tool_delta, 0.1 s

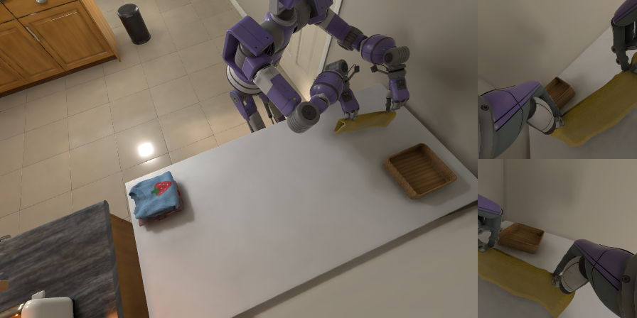R 427 880 658, 29 95 -9, 16 -15 -98, 0, tips 14 40 123, 16 56 125, 6 45 63, -10 43 56. L 595 879 686, 7 99 -14, -16 15 98, 0, tips 16 -40 123, 16 -56 124, 7 -45 62, -10 -43 56. Base. Camera 1833, -8 88 47, 100 9 0

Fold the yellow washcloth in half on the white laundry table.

R482511497499497502500t506532483i507467481m500500500r500500500 L519485502500502504500t504467483i507532481m500500500r500501500 B500500500
